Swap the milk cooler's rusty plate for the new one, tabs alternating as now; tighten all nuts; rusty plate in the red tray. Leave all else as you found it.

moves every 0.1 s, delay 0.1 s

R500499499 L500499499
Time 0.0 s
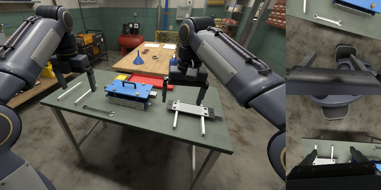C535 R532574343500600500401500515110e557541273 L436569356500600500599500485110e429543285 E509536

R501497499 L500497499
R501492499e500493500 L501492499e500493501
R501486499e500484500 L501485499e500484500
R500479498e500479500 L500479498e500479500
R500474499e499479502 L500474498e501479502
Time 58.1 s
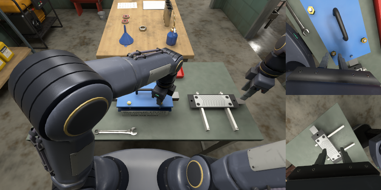C555 R604613331500600500450500413045e577535260 L517627331500600501558499581030e472536276 E500555

L482498499500548500500
L480499499500550500500
L479499499500551500500
L480499499500550500500
L480500499500550501500
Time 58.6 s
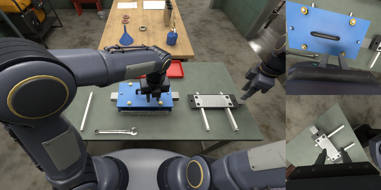C555 R604613331500600500450500413045e577535260 L507626331501600500600499502032e459534280 E500555

L480500499500550501500
L480499499500550500500
L480499499500549500500
L480500499500549500500e483500499
L480500499500550500500
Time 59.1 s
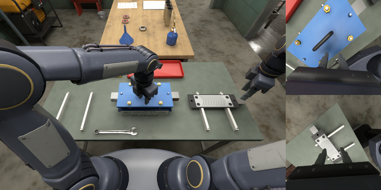C555 R604613331500600500450500413045e577535260 L497626331500600500561500421032e446533282 E500555

L480499499500551500500
L480499500501550500500
L480500499501550501500
L480500499500550501500
L482500499500549500500
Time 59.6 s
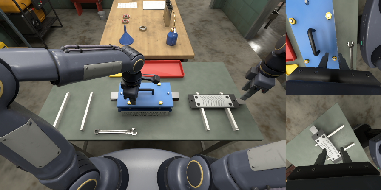C555 R604613331500600500450500413045e577535260 L487626331500600501471500404032e437534281 E500555

L485504499500550500500
L489508499500546500500
L494513499500528500500
L498515499500511500500
L500510499
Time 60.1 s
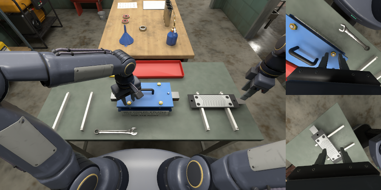C555 R604613331500600500450500413045e577535260 L481630331500600500415500448032e431535282 E500555

L500505499501500500468
hold
hold
hold
hold
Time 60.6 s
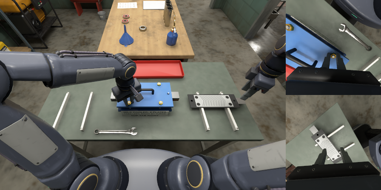C555 R604613331500600500450500413045e577535260 L481632331500600500414500449017e432535283 E500555

hold
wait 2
L499499500500476500500
L499499500500453500500
L499499499500444500500
L499499499500445500500
